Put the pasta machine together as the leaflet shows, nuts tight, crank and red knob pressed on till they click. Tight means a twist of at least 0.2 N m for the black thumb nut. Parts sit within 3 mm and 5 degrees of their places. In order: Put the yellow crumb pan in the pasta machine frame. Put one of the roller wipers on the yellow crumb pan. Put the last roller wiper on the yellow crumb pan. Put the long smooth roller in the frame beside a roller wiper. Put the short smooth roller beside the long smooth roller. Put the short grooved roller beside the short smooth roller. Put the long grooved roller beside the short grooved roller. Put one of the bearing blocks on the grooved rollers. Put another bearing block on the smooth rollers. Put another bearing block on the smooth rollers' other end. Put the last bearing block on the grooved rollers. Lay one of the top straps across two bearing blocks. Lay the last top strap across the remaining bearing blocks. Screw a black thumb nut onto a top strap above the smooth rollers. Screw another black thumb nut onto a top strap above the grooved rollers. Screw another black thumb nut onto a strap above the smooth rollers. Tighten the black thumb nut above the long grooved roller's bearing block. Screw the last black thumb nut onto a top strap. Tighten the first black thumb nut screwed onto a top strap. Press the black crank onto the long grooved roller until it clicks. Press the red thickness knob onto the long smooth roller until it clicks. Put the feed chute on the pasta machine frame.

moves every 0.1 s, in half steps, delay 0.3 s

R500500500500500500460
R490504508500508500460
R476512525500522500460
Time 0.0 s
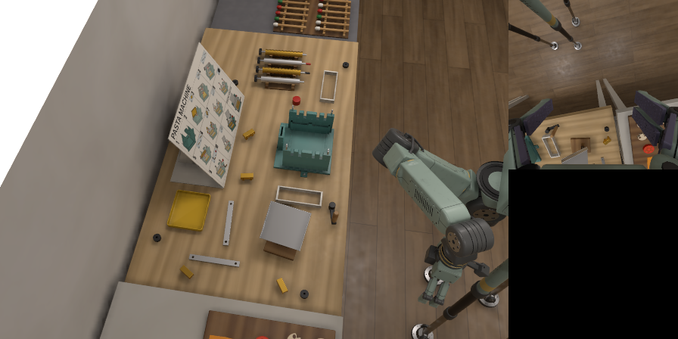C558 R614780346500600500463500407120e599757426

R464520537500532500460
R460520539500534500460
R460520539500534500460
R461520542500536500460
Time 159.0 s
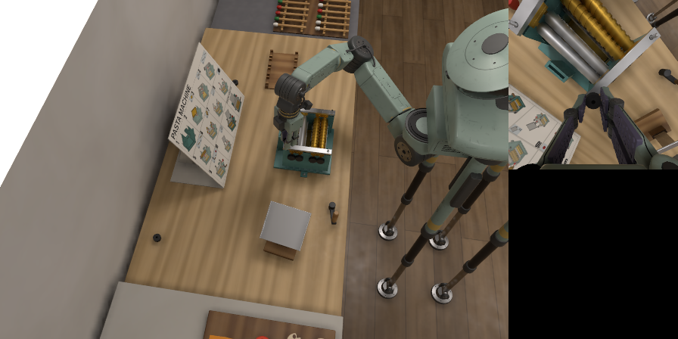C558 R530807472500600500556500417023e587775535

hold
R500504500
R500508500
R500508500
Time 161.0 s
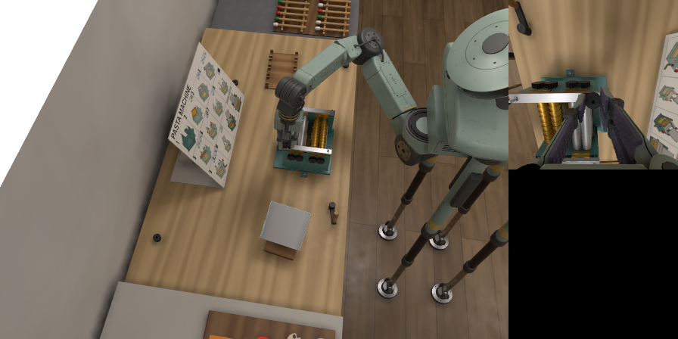C558 R530810472500600500409500540023e594765534

R500502500500618500500e497502501
R500502500500620500500e498500499
R500502500500622500500e499496497
R500502500500620500500e497504501
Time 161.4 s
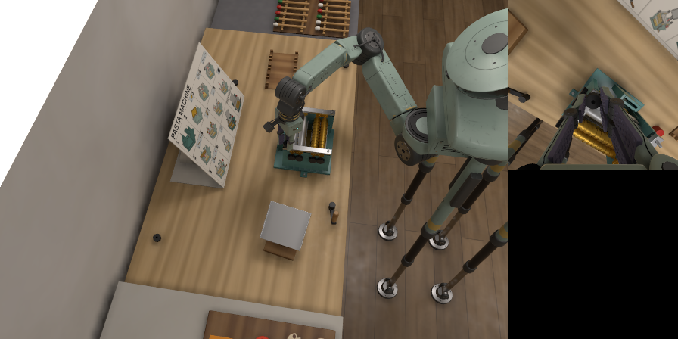C558 R530810472500600500474500597023e593765534

R500502500500620500500e498500499
R500502500500622500500e499496497
R500502500500622500500e496504500
R500502500500620500500e500500500
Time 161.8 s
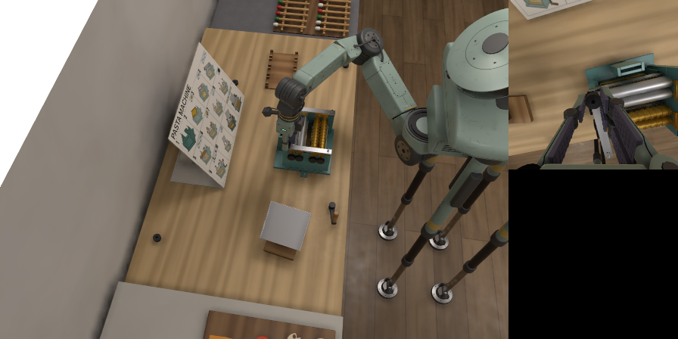C558 R530810472500600500559500581023e593765534

R500502500500618500500e501498498
R500502500500620500500e509482493
R500502500500610500510
R500502500500572500508
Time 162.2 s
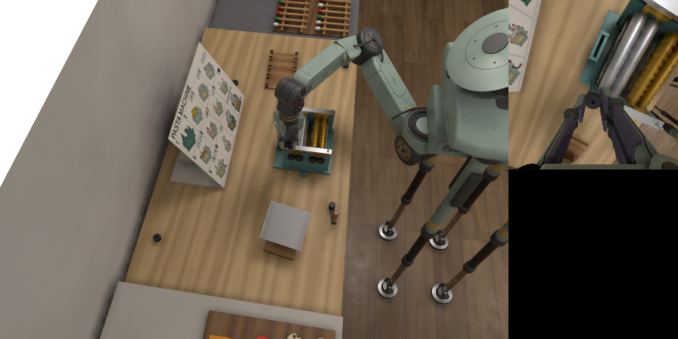C558 R530810472500600500600500503023e593765534

R500500500500526500500
hold
R500498500500492500500
R500498500500450500500
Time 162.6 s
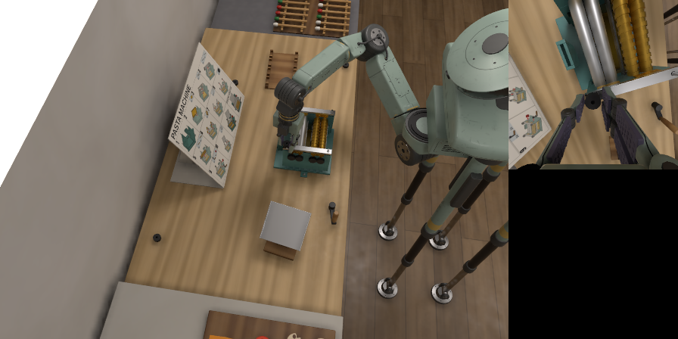C558 R530810472500600500587500452031e596759532

R500498500500404500500e476548516
R500498500500384500500
R500500500500382500500
R498500499500380500500
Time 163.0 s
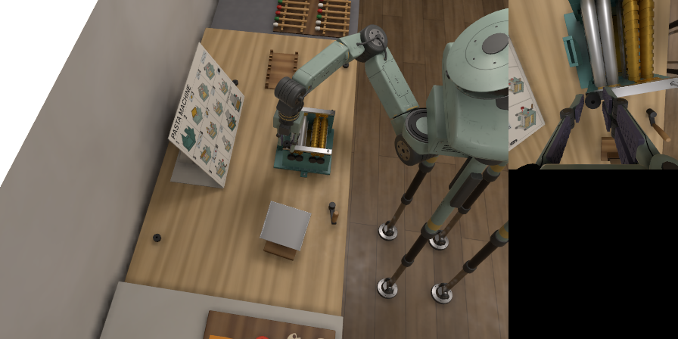C558 R530810472500600500599500486031e594764534

R500500500500380500500e486526503
R500500500500378500500e491512499
R501500498500378500500e500500500
R500500500500382500500e502498501
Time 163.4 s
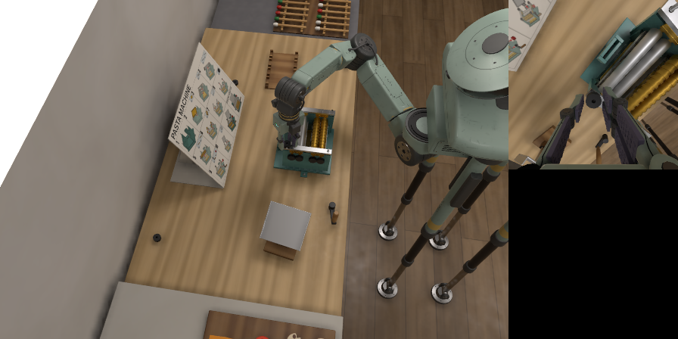C558 R530810472500600500574500568031e589773536

R502500501500382500500e500502500
R502500501500380500500e502500501
R500500500500380500500e497504501
R500500500500382500500e502498501
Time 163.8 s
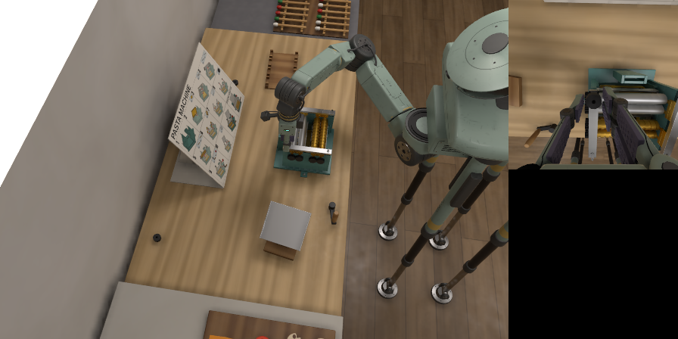C558 R530809472500600500493500600031e589774536

R500502500500380500500e500502500
R500500500500380500500e502500501
R500500500500380500500e502498501
R502500501500380500500e499504502
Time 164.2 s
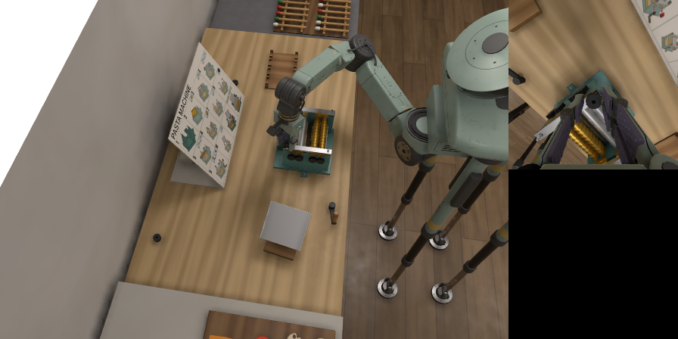C558 R530810472500600500418500557031e589774536

R502500501500380500500e502500501
R499500502500382500500e498502499
R499500502500380500500e501498498
R498500499500380500500e500500500
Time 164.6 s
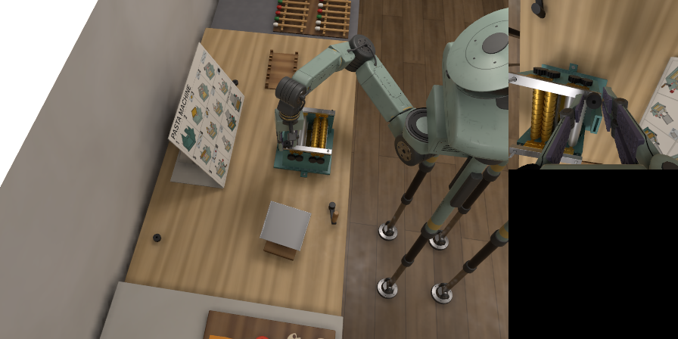C558 R530810472500600500404500472031e589774536

R500500500500382500500e498500499
R500500500500380500500e501494498
R500500500500382500500e496506500
R500500500500380500500e496506500
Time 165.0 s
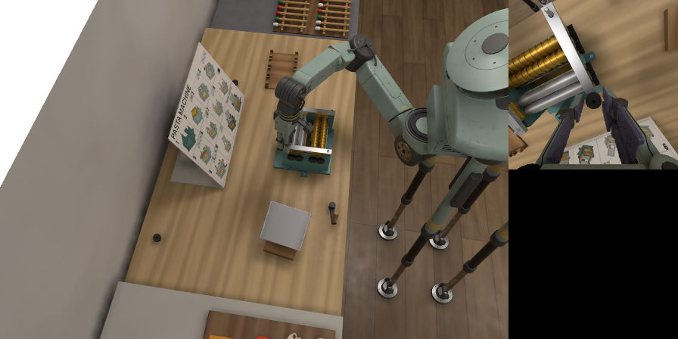C558 R530809472500600500462500407031e589774536

R498500499500386500469e496506500
R499500502500430500500
R500500500
hold
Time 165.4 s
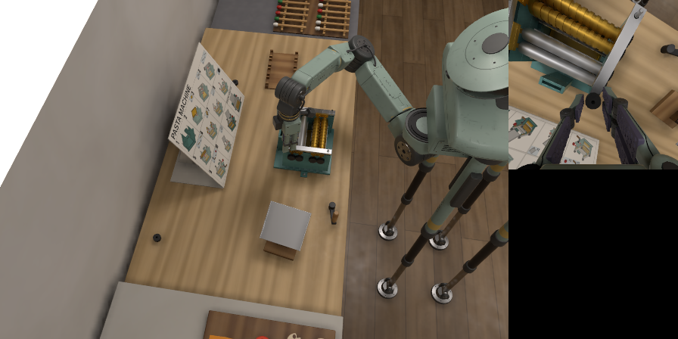C558 R530809472500600500546500411031e588775536

hold
hold
hold
hold
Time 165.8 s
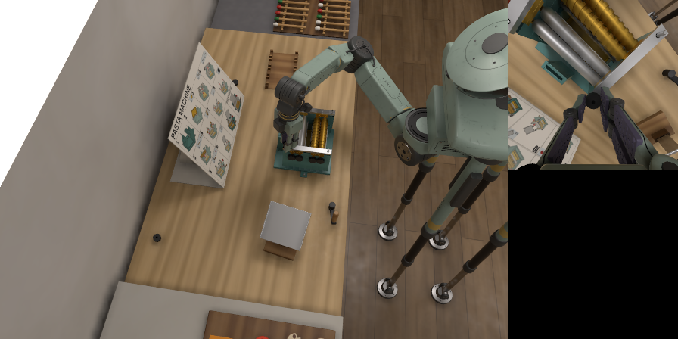C558 R530809472500600500556500417024e588776536

hold
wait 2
R500500500500548500500
R500500500500598500500
R500500500500618500500e527448493
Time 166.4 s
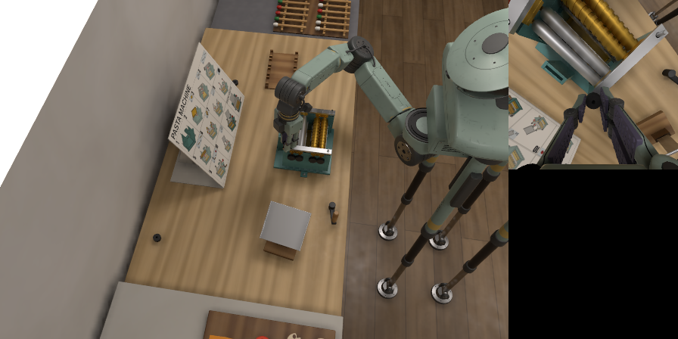C558 R530810472500600500556500417023e588776536

R500500500500618500500
R500500500500618500500e515474495
R500500500500618500500e501498498
R500500500500622500500e501496498
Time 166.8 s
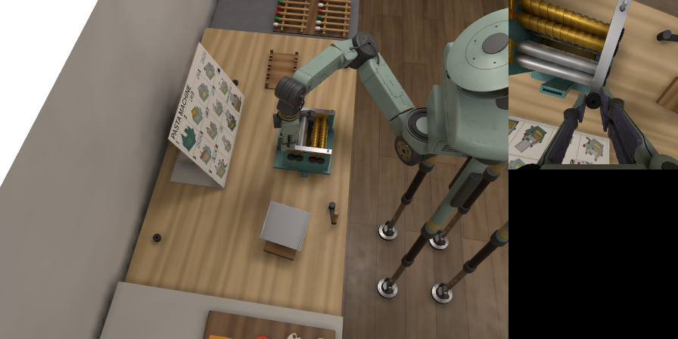C558 R530810472500600500490500401023e593766535

R500500500500620500500e500498500
R500500500500618500500e499504502
R500500500500620500500e498500499
R500500500500620500500e497504501
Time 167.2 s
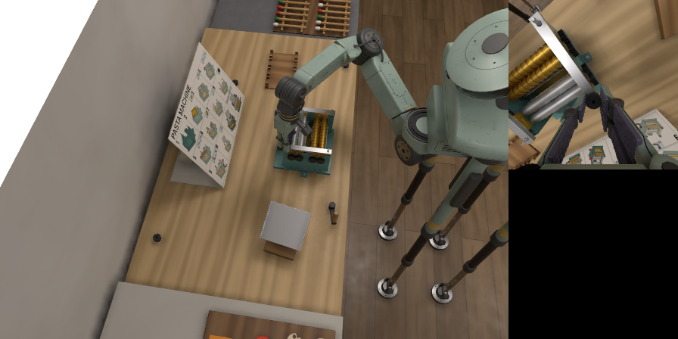C558 R530810472500600500416500445023e594765535

R500500500500618500500e501498498
R500500500500622500500e501496498
R500500500500622500500e497504501
R500500500500622500500e501496498
